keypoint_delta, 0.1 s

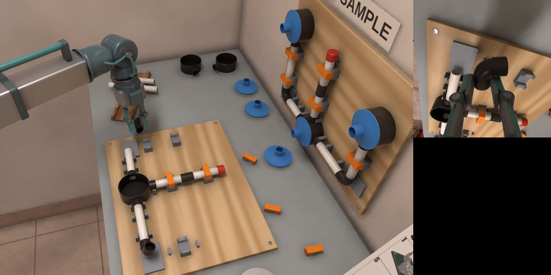R -186 722 739, 10 98 -15, 80 1 59, 25. Base. Camera 1662, 1 72 69, 100 -1 0

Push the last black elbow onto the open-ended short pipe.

R474514478496498503487497470 B500500500
